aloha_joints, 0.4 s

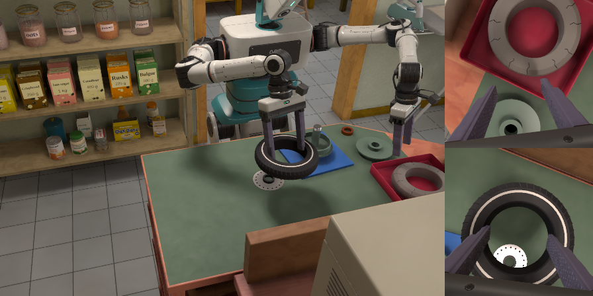R joints 104 26 -78 73 -94 95 34, 610 -148 183, 32 6 -95, 20 -98 0, 93. L joints 114 35 -112 72 -78 85 66, 596 279 97, 15 10 -98, 53 -85 0, 72. Torso joints 283. Base. Camera 1494 -623 965, -75 24 -62, 29 96 1
[1.994, 0.611, -1.957, 1.262, -1.370, 1.478, 1.151, 0.56, 1.814, 0.462, -1.366, 1.267, -1.649, 1.662, 0.598, 0.73, 0.283, 0.000, 0.000, 0.000]

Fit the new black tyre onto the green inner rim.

[2.041, 0.706, -1.955, 1.470, -1.300, 1.539, 1.524, 0.56, 1.820, 0.398, -1.341, 1.497, -1.605, 1.691, 0.819, 0.82, 0.283, 0.000, 0.000, 0.000]
